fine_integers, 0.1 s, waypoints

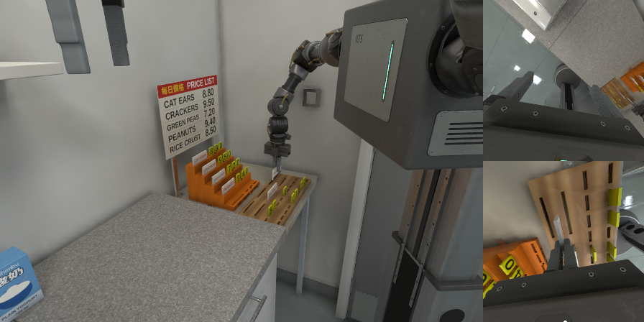R 217 -599 901, 0 0 -100, -87 49 0, 5. L 562 220 1423, 0 0 -100, 0 -100 0, 110. Base. Camera 405 584 1435, -2 -92 -38, -100 3 -2
21688,-59937,90071,-15901,27053,3,478,56214,21979,142279,-31409,-9,0,11000,0,0,0

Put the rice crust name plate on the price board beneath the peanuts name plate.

27769,-55479,91137,-15989,26996,-8,0,56328,22005,142230,-31412,-16,8,11000,0,-3,0
